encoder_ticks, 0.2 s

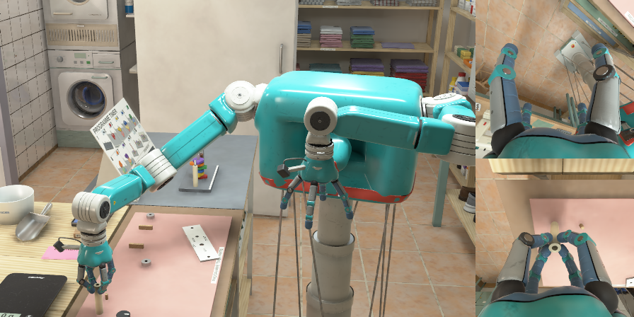R joints 38 42 -12 62 -136 96 32, 521 -485 85, 1 -1 -100, -85 52 -1, 15, tips 0 -14 123, 14 0 122, 0 15 123, -15 0 123. L joints 94 29 -66 91 -83 98 -8, 419 23 330, 0 0 -100, 0 -100 0, 126, tips 0 73 123, 73 0 123, 0 -73 123, -73 0 123. Torso joints 584. Base. Camera 1604 251 902, -88 -31 -35, -33 94 0
2476,2530,1909,2750,505,3146,2407,15,0,-14,123,14,0,122,0,15,123,-15,0,123,3113,2375,1298,3088,1103,3158,1960,126,0,73,123,73,0,123,0,-73,123,-73,0,123,584,0,0,2048

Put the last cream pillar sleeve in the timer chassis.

2476,2530,1908,2749,505,3146,2406,0,0,-6,119,3,0,116,0,3,117,-3,0,117,3113,2375,1297,3088,1103,3158,1960,126,0,73,123,73,0,123,0,-73,123,-73,0,123,584,0,0,2048
